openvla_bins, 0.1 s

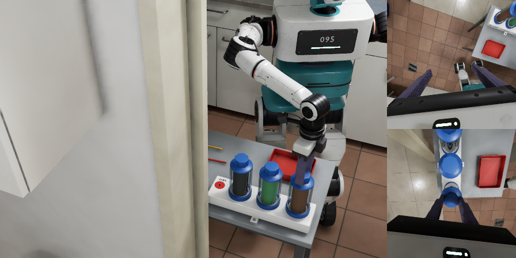R 332 140 1449, 2 77 64, 56 -54 63, 45. L 697 -159 1479, 3 77 64, -100 4 0, 128. Base. Camera 1248, -3 -77 -64

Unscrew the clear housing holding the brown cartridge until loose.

128 128 128 127 95 103 61 128 128 128 128 128 128 255 128 128 128
